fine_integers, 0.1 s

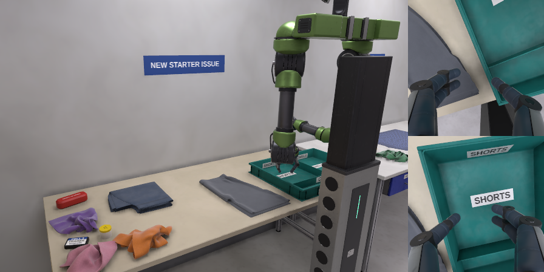R 463 -153 155, 17 -11 -98, -9 -99 10, 56, tips 0 -37 145, 12 36 147, -12 36 147. L 283 -30 154, 19 3 -98, -48 -87 -12, 56, tips 0 37 146, 12 -36 146, -12 -36 146. Base. Camera -835 1186 815, 82 -49 -28, -51 -86 0
46285,-15319,15519,30214,-1308,2695,5583,0,-3711,14549,1152,3586,14669,-1152,3579,14665,28347,-2988,15400,-29522,7817,-2670,5554,0,3693,14559,1151,-3564,14637,-1152,-3578,14629,0,0,0

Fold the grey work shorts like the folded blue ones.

46258,-14025,15159,29904,1690,2985,5935,0,-3891,14550,1151,3713,14670,-1152,3707,14667,32014,1327,14854,-28801,8496,-3027,6055,0,3870,14559,1151,-3835,14637,-1151,-3848,14629,-3,13,-3
